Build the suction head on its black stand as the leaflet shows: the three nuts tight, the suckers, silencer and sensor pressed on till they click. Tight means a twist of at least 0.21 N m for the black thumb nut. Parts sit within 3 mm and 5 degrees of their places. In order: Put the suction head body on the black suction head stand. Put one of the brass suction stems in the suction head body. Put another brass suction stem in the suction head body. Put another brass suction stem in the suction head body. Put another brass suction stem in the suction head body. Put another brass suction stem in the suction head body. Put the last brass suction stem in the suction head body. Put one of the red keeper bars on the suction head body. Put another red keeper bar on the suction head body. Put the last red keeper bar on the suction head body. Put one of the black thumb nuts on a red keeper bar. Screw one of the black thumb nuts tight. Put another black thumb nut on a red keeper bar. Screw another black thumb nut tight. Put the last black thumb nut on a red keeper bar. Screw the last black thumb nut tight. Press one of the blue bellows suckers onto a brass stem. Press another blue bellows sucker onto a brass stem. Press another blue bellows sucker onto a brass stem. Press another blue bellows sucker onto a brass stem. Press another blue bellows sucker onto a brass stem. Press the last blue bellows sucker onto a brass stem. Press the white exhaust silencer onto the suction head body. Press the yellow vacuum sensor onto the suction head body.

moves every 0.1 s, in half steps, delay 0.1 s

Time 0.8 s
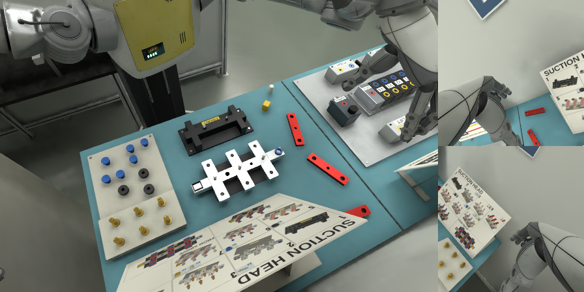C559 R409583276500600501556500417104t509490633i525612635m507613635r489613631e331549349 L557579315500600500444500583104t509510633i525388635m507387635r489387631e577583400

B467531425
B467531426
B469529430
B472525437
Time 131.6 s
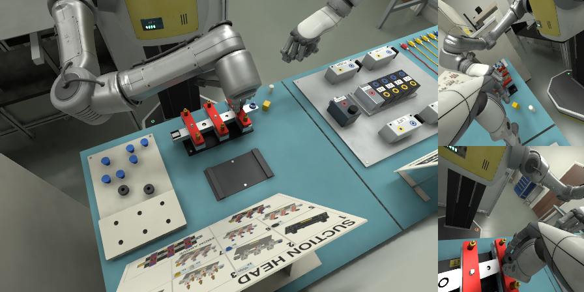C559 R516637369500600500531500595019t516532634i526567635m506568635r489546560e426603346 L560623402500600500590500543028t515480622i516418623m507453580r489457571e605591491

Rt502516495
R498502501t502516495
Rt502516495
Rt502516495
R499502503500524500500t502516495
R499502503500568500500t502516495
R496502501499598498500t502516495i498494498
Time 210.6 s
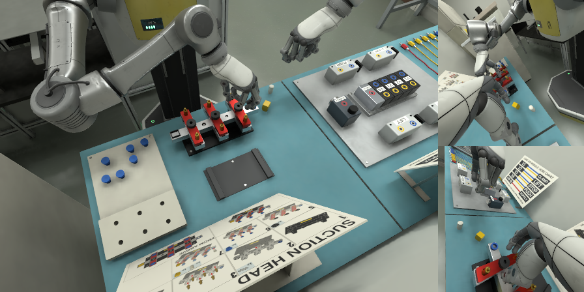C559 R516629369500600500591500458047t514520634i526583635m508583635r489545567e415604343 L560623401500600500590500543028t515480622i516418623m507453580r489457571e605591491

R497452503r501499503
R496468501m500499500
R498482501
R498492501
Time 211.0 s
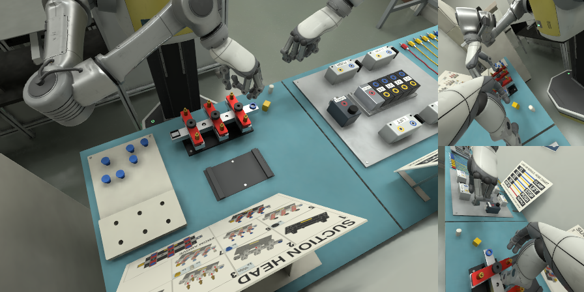C559 R516621370500600500591500458047t513519634i525582635m507582635r490544571e416599343 L560623402500600500590500543028t515480622i516418623m507453580r489457571e605591491

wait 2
Ri500501501
Rt499494501i499508502m499491497
Rt497484501i495518502m498476480
Rt496478500i494521500m499468460
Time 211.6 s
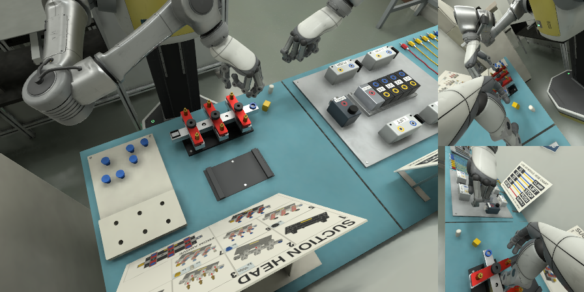C559 R516620370500600500591500458052t512513635i524592637m506570629r490544571e416598343 L560623402500600500590500543028t515480622i516418623m507453580r489457571e605591491

Rt497478498i494518498m501477453
Rt498485498i496512497m501489471
Ri497507498
Rm500500494
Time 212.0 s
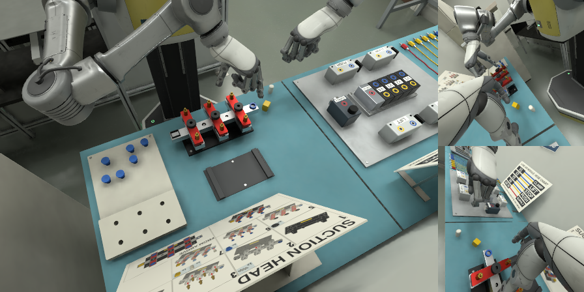C559 R516620370500600500591500458072t509491633i517612634m506546585r490544571e416599343 L560623402500600500590500543028t515480622i516418623m507453580r489457571e605591491

hold
hold
R487502492t501506501i500496501
R475506481500496500500t502510501i500493501
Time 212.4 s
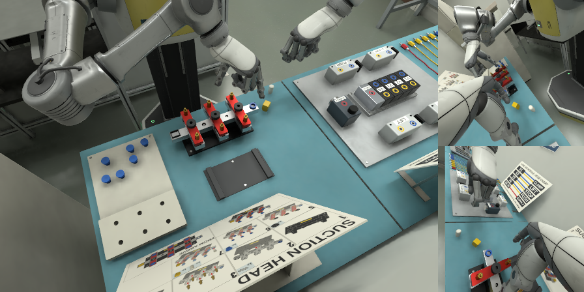C559 R515620369500600500591500458072t509491633i516611634m506547580r490544571e415599343 L560623402500600500590500543028t515480622i516418623m507453580r489457571e605591491

R455512464500494500500t502512501i500491501
R440516450500492500500t502511500i500490500
R431520440500490500500t502510500i500490500
R424522434500488500500t502510500i500490500
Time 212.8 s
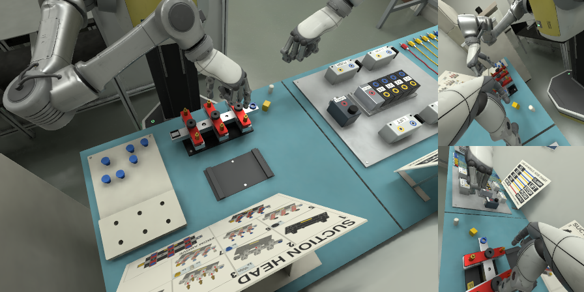C559 R502625357500600500594500465048t512508634i516597635m506547580r490544571e399603342 L560623402500600500590500543028t515480622i516418623m507453580r489457571e605591491

R419524436500488500500t502511500i500490500
R414524439500488500500t502510500i500489500
R410524447500488500500t502508500i500489500
R407524452500488500500t500502500i500496500
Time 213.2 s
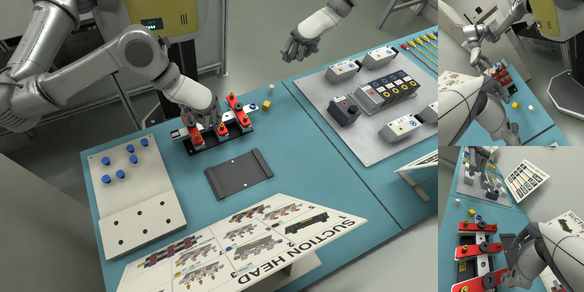C559 R486630345500600500596500472032t513518634i516585635m506547580r490544571e377607345 L560623402500600500590500543028t515480622i516418623m507453580r489457571e605591491

R405524459501486502500t501512498i501487498m500500497r500500498
R401524466501486502500t500498500i500498500m501500500r500499501
R399524473500488500500t500499500m500500501
R397524480500488500500t499496501i499504501
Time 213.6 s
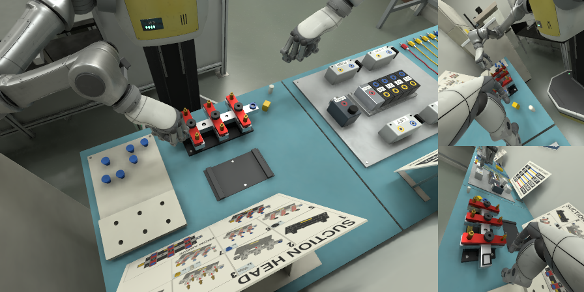C559 R462636337501600500599499483027t514520634i517580635m507547580r490543571e355608353 L560623402500600500590500543028t515480622i516418623m507453580r489457571e605591491

R397526484501488502500
R401528485501490502500
R419530488501492502500
R438532490501494502500
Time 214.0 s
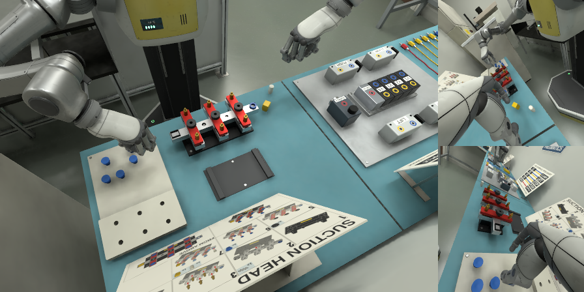C559 R445641334500600499599500490028t514520634i516581636m506547580r490543572e338606364 L560623402500600500590500543028t515480622i516418623m507453580r489457571e605591491

R465528494501496502500
R487520500
R499510503
R501502502500500500500
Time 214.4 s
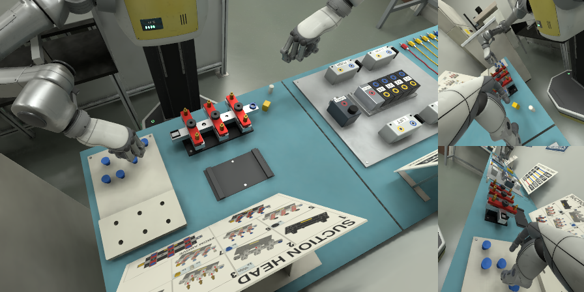C559 R440646333500600500600500492028t514520634i516581636m506547580r490543572e335607366 L560623402500600500590500543028t515480622i516418623m507453580r489457571e605591491

hold
hold
hold
R499510503t501505500i500496500
R499524503t501508500i500493500
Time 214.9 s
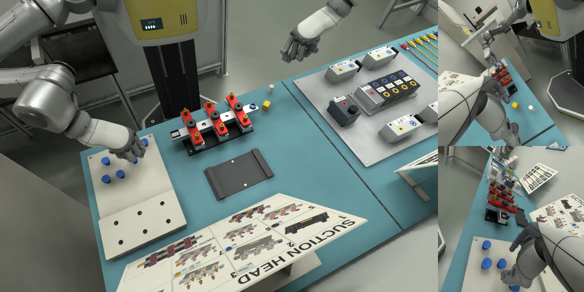C559 R440648334500600500600500492024t514523634i516579636m506547580r490543572e335608367 L560623402500600500590500543028t515480622i516418623m507453580r489457571e605591491

R499530503t502511500i500490500
R499528503t502511500i500489500
R499518503t500501499i500497499
R498510501t501507498i501491498m500500498r500501498
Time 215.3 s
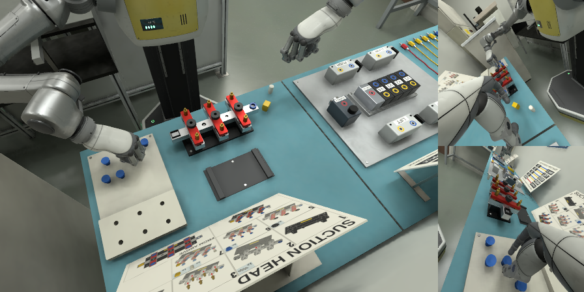C559 R440653334500600500600500492011t515532634i517570635m506547580r490543572e335611367 L560623402500600500590500543028t515480622i516418623m507453580r489457571e605591491

Rt501514496i502485496m500500496r500500497
Rt502520494i503481494r500500497
R499500503t501518495m500500497r500500497
Rt501518494i502482493m500500497r500500497
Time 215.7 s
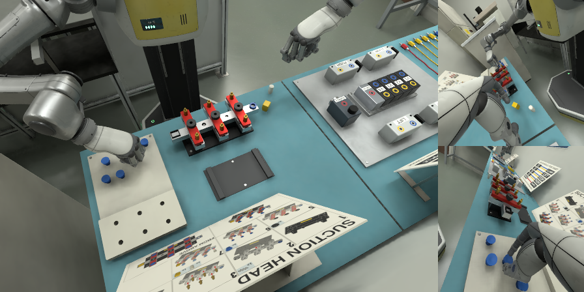C559 R440653334500600500600500492007t516534634i517567635m507547576r490543568e335611367 L560623402500600500590500543028t515480622i516418623m507453580r489457571e605591491

Rt501518495i502482494m500500497r500500497
Rt502518494m500500497r500500497
Rt501518494m500500497r500500497
Rt501518494m500500497r500501497
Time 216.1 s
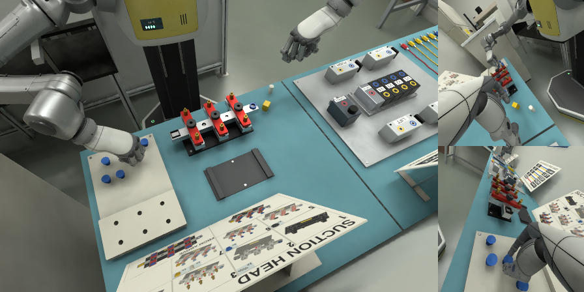C559 R440653334500600500600500492007t516534634i517567635m507548573r490543564e335611367 L560623402500600500590500543028t515480622i516418623m507453580r489457571e605591491

R498492501t501518494m500500497r500501497
R498480501t501518494m500500497
R501460502t501518494m500501497r499501498
R503438503t501518494r499502499
